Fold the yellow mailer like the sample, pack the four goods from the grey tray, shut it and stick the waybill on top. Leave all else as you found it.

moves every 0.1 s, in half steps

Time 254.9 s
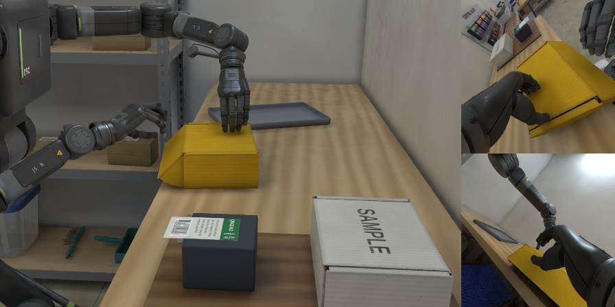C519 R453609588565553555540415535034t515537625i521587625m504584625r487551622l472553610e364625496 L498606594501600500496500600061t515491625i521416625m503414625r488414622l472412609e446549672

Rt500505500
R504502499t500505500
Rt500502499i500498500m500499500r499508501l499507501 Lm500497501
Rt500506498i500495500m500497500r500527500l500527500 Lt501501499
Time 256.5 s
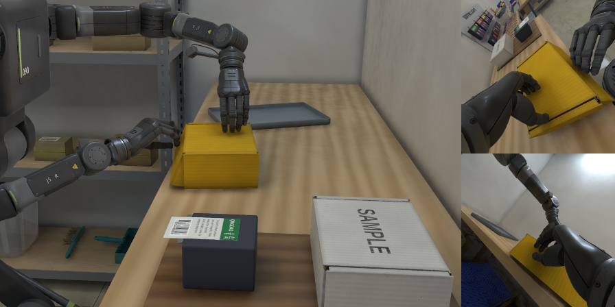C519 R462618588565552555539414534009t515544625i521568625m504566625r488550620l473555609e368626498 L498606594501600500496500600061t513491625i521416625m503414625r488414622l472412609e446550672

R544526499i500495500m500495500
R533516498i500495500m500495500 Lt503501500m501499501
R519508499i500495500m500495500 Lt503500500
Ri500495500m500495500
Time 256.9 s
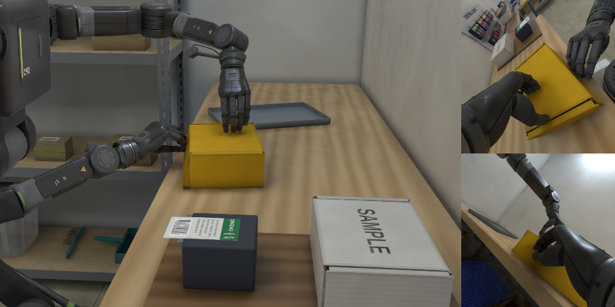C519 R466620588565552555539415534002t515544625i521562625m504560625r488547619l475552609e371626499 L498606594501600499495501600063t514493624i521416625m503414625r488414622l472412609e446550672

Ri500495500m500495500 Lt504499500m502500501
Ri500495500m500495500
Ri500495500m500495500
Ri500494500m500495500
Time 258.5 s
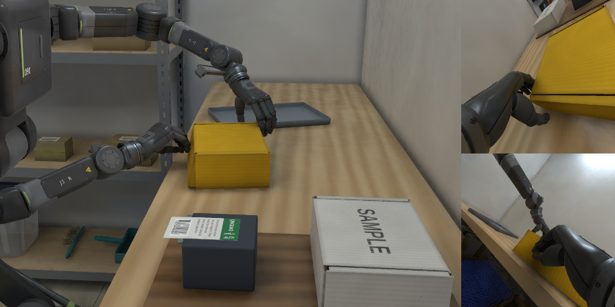C519 R469621588564553556540415535000t515544624i521554626m504552626r488548620l474551608e374626498 L514616608511598485441519579063t515491624i519410624m505415625r488414622l472412609e439552683

R519502495 Li502504501
Li502508501
Rl498503501 L489510493i503510501
Li503511501
Li504512501
Li504513501
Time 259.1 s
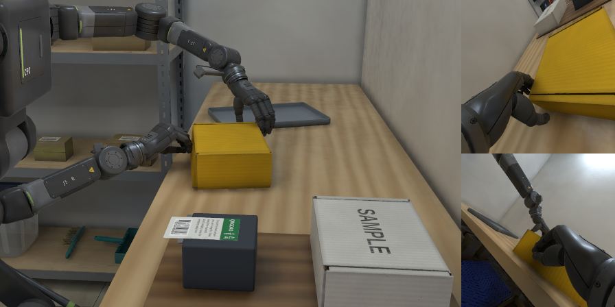C519 R470621588564553556539415535000t515544624i521554626m504552626r488546619l475550608e376625497 L514616608511598485441519578063t515491624i517410624m504415625r488414622l472412609e439552683

R513502500 Li505513501
R519502499 Li505514501
R523502500 Li505514501
R522502501 Li505514501
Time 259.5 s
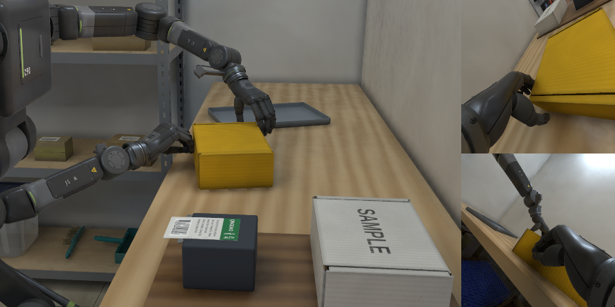C519 R472621588564552556539415535000t515544624i521554626m504552626r489545619l475549608e377625498 L514615608512598485440519578062t515491624i518414625m504415625r488414622l472412609e439552683

R518502502 Li505513501
hold
Li506513500
Rm500499499
Li506513500
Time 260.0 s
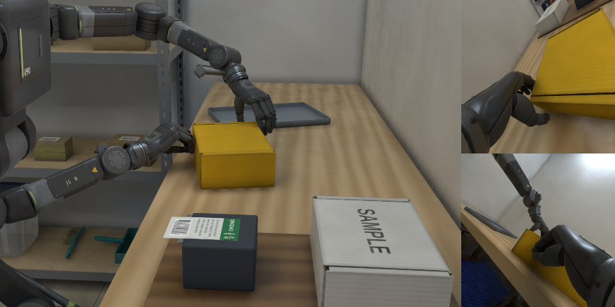C519 R472621588565552556539415534000t515544624i521554626m504551625r489544618l476548607e377626498 L515615608512598485440519578061t515491624i519415626m504415625r488414622l472412609e439552683

Li506512500
Li506512500
R501504497499494503500t501502499i499498499m500500499r499507503 L489514493503506503500t500495500i503502500m500505500r500505500l500505500
R478502491499490503500t500496500i500503500m500505500r499509503l497509502 L506514498505502502500t500489500i502500500m500510500r500511500l500511500
R461496470t500487500i500509500m500508500r498518504l497516502 L518504502504498501500t500488500i501499500m500512500r500512500l500512500
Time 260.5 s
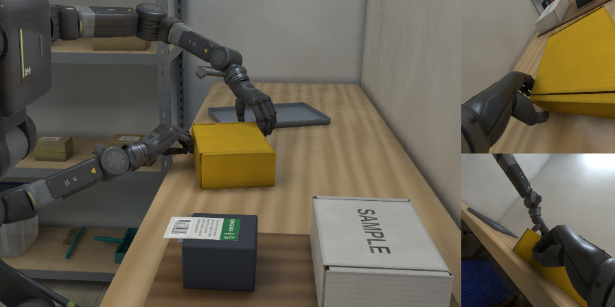C519 R470621587563553557539415536000t515542624i521555626m504554625r488551621l474555609e377625496 L515617609510598486439518577051t515484624i522415626m505422625r488422622l472420609e439552683

R460486436501498502500t500484500i500509499m500512500r499514502 L527478505504496499500t500489500m499512500r500512500l500511500
R475480398499512503500t500488500i500509500m500510500r500508500l500507500 L525444506502496499500t500490500m499512500r500512500l500511500
R497476375499524503500r500507499l500506500 L514422503t500491500m500505500r500505500l500505500
R512476364499532503500r500505500 L496414501502506499500t500497500m500505500r500505500l500505500
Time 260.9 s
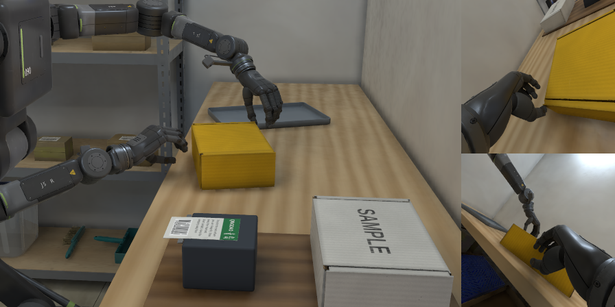C519 R467617568567554551543416533022t515529624i521565625m504565625r487564621l473567609e367620485 L520607610511599487437517576034t515473625i521414626m504434625r488433622l472431609e441549681

R519476361499534503500 L471414502503518501500t500499499i500501500m501500500r500495500l500495500
R521476360497536503500 L441426502505532502500t501491497i500508500m500504499r500497500l500497500
R523476359497536503500 L414442504508544504500t502480494i499514499m500506498
R520476358497536503500 L398458506510550503500t500499501i500502500m500501500r500505500l500505500
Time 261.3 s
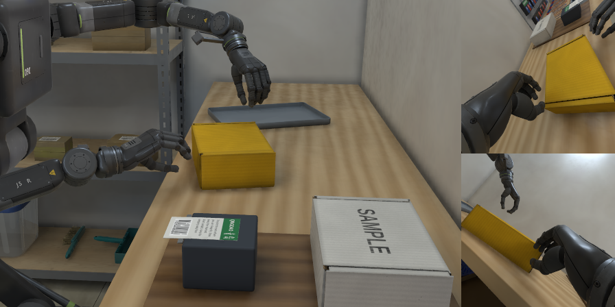C519 R471613541575556534551417523023t515528624i521566625m504566625r487566622l473569610e357617480 L508594610507599488455513588014t516461621i521424625m504439624r488430622l472429609e437544686

R515476356497538503500 L389464506510554505500i500502500
R505474357494540502500 L406470505508546505500i500505500
R495474357490542502500 L443482502504530505500i500512500
R485474361488542502500 Li500512500
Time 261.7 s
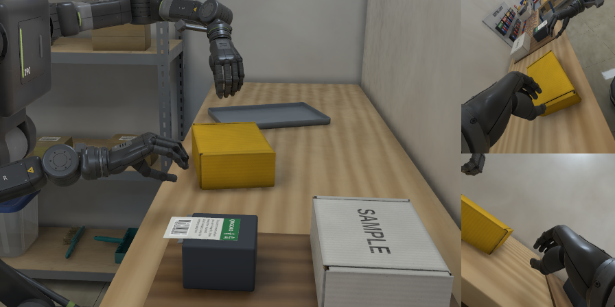C519 R472608514580558513557419513023t515528624i521566625m504566625r487566622l473569610e349613478 L493590611502600492478509597021t515470624i521430626m504436625r488436622l472433609e433542691

R478474359485544501500 Lt501492498i500502500m500502500
R474474360484544502500e455490510 Lt499500500i500502500m500500501
R472474359484544502500e461490510 Lt500501500i500503500
R472474361484544504500e471492508 Lm500499500
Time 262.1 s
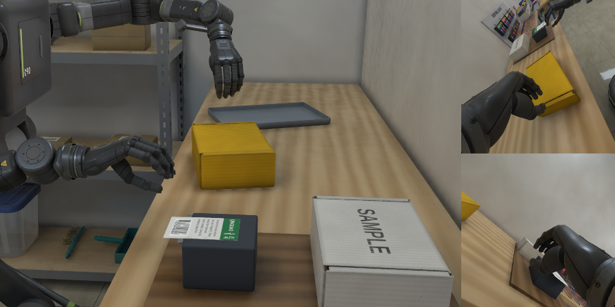C519 R468603487579559486560420505023t515528624i521566625m504566625r487566622l473569610e340611479 L493590611502600492479509597018t515469624i521435626m504437626r488436622l472434609e433542691

R472476361484546502500e481500511
R472474361484546502500e491504510
R474476358484546502500
R478478382488538502500
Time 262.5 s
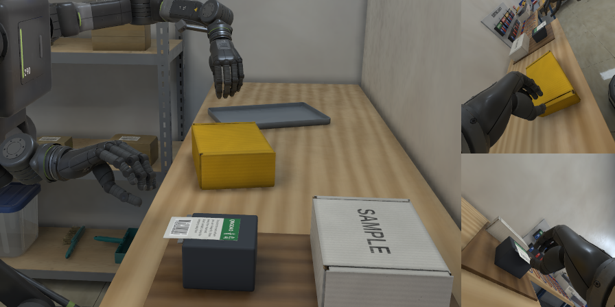C519 R463598460571557458561421496023t515528624i521566625m504566625r487566622l473569610e338610480 L493590611502600492479509597018t515470624i521436626m504436625r488436622l472434609e433543691

R487488430492522501500
hold
R499500496
hold
